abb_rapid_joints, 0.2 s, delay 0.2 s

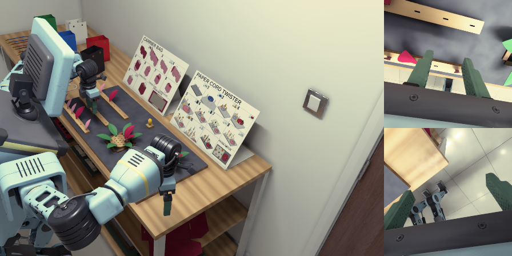R joints 30 116 19 103 118 -97 40, 420 -471 208, 0 0 -100, -35 -94 0, 110. L joints 139 54 -89 118 -78 97 -111, 459 241 108, 2 0 -100, 8 -100 0, 45. Torso joints 281. Base. Camera 14 -1089 1062, 50 62 -61, 82 -57 9
T_ROB_R: MoveAbsJ [30.2,115.6,18.9,102.6,118.0,-96.5,39.9], vmax, fine, tool0;
T_ROB_R: g_MoveTo 110.0;
T_ROB_L: MoveAbsJ [138.8,53.9,-88.8,117.5,-77.8,96.7,-111.2], vmax, fine, tool0;
T_ROB_L: g_MoveTo 45.0;
Set_torso [281.4];
Set_base [0.0,0.0,0.0];

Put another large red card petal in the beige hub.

T_ROB_R: MoveAbsJ [30.1,115.6,18.9,102.6,118.0,-96.5,39.8], vmax, fine, tool0;
T_ROB_L: MoveAbsJ [137.5,67.2,-88.4,124.4,-78.8,97.8,-117.6], vmax, fine, tool0;
Set_base [0.0,-0.1,0.0];
